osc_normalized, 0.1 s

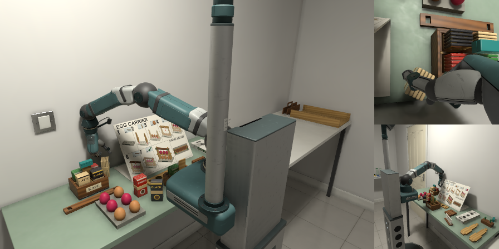R 699 173 120, 45 -41 -79, -57 55 -61, 0, tips 71 46 109, 20 43 118, 5 40 64. Base. Camera -435 640 692, 68 -65 -34, -69 -72 0

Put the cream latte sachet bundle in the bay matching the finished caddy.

[0.007, 0.002, -0.004, -0.001, -0.001, 0.010, 1.00, 0.000, 0.000, 0.000, 0.000, 0.000, 0.000, 0.000, 0.000, 0.000, 0.000, 0.000, 0.000]
